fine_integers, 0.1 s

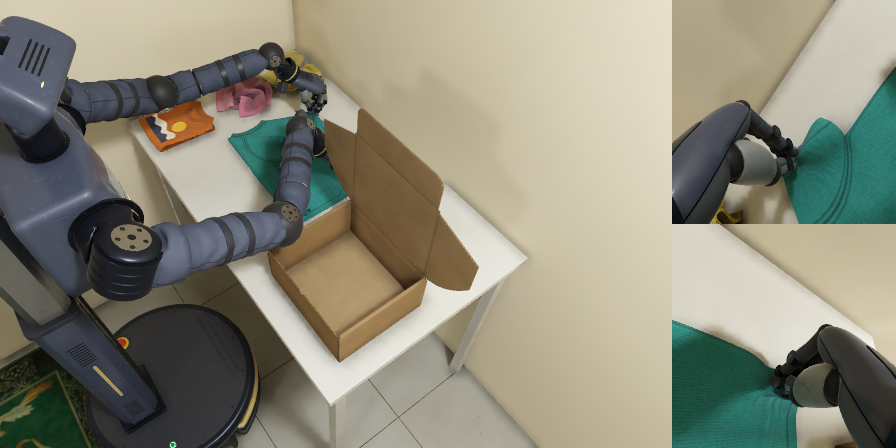R 658 -24 806, -4 -14 -99, 93 -37 1, 0, tips 14 54 120, 22 46 124, 4 46 125, -12 47 122, -27 49 109. L 730 222 831, 2 0 -100, -89 46 -2, 0, tips 15 -41 125, 22 -52 126, 8 -51 126, -13 -47 121, -27 -49 109. Base. Camera 79 -804 1933, 34 48 -81, 81 -58 0
65771,-2429,80565,25204,17129,-1687,0,1373,5353,12004,2169,4587,12398,353,4625,12513,-1249,4716,12170,-2711,4862,10889,72993,22237,83119,-16254,26705,-231,0,1537,-4064,12496,2248,-5249,12634,820,-5113,12558,-1262,-4692,12122,-2712,-4931,10935,0,0,0

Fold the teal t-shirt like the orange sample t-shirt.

65427,-2485,80987,25092,17024,-1505,0,2042,8087,10145,1820,2650,11323,573,3543,11855,-1248,4739,12170,-2748,4921,10888,71431,22286,84644,-16437,26449,-518,0,2064,-8325,9951,1830,-2703,11322,473,-3836,11854,-1258,-4713,12159,-2748,-5006,10934,0,0,4
